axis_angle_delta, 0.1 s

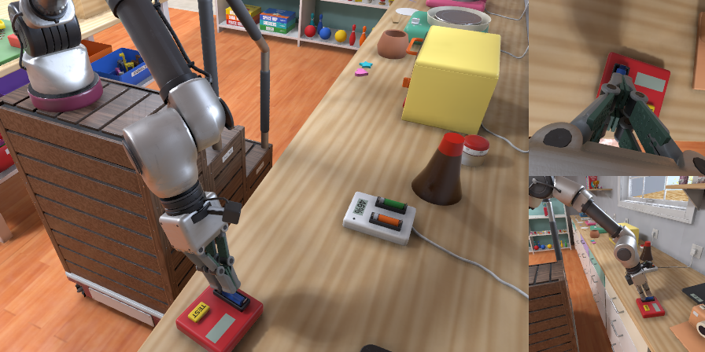R 606 588 843, 8 40 -91, 98 -18 1, 0. Camera 960 823 1398, -71 -32 -63, -42 91 0

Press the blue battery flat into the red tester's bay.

position: 0.0 0.2 -1.1; rotation: 0.59 0.81 0.04 0.5
